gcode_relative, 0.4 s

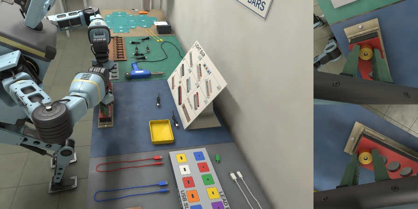R 378 -287 67, 0 0 -100, -52 86 0, 23. L 417 -11 66, 0 0 -100, 78 -62 0, 23. Base. Camera 364 -1052 770, 26 71 -66, 95 -30 4

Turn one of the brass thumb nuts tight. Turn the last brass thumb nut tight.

T1 G91 G1 X0.1 Y-0.4 Z-0.2 A0.0 B0.0 C-49.8 S12.7
T2 G91 G1 X0.7 Y0.5 Z0.0 A0.1 B0.1 C-50.1 S12.8
